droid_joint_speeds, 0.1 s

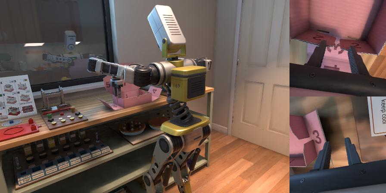R joints 81 64 -75 101 94 -77 38, 482 -273 114, 22 29 -93, -2 -95 -31, 30. L joints 102 31 -107 87 101 -79 -37, 494 138 83, 1 0 -100, -100 2 -1, 46. Torso joints 416. Base. Camera -765 779 453, 79 -55 -27, -58 -81 -4

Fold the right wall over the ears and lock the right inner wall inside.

[0.00, 0.00, 0.00, 0.00, 0.00, 0.00, 0.00, 0.73, 0.00, 0.00, 0.00, 0.00, 0.00, 0.00, 0.00, 0.56, 0.000, 0.000, 0.000, 0.00]
